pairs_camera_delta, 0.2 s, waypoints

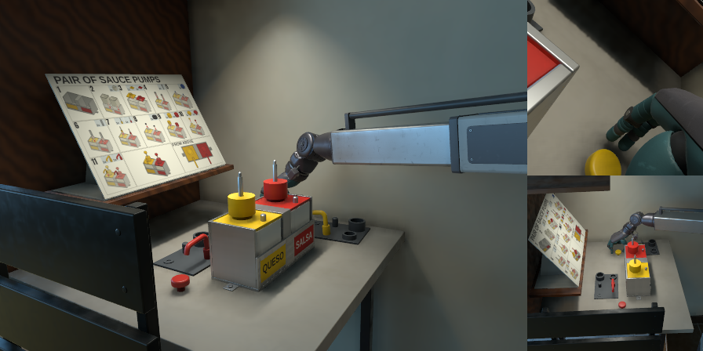R 32 117 1125, 3 97 22, -85 -9 52, 51, tips 15 14 122, 24 81 123, 6 80 123, -9 31 78, -18 32 70. Base. Camera 388, -3 -98 -22

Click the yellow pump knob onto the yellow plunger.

position x=+0 y=+5 z=+1 grip=-12 thumb thumb_x=+0 thumb_y=+5 thumb_z=-1 index index_x=-1 index_y=-2 index_z=+0 middle middle_x=+0 middle_y=-4 middle_z=+0 ring ring_x=+0 ring_y=+0 ring_z=-1 little little_x=+0 little_y=+0 little_z=+1 | base forward=+0 left=+0 turn_left=+0.0
